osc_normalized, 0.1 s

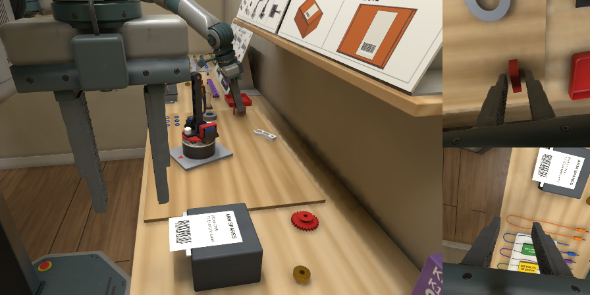R 456 -429 245, 0 0 -100, 99 13 0, 50. L 696 348 39, 28 2 -96, -9 100 0, 28. Camera 522 -689 433, 9 88 -47, 99 -10 0

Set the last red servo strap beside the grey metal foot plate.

[0.000, 0.000, 0.000, 0.000, 0.000, 0.000, 0.21, -0.002, -0.002, 0.002, 0.000, 0.000, 0.000, 1.00]
